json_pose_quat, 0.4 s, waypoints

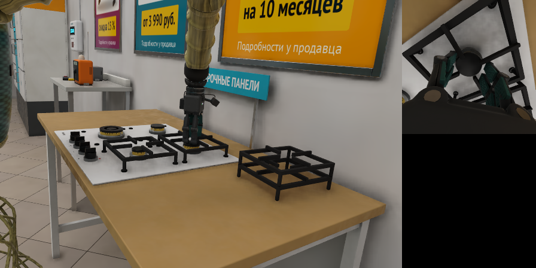R 738 17 64, 0 0 -100, -61 -79 0, 61. Base. Camera 283 -965 344, 43 87 -24, 90 -43 7
{"arm": {"position": [0.738, 0.017, 0.064], "rotation": [0.000, -0.947, 0.321, -0.001], "gripper": 0.061}, "base": [0.000, 0.000, 0.000]}

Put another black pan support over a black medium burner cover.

{"arm": {"position": [0.737, 0.017, 0.060], "gripper": 0.051}}
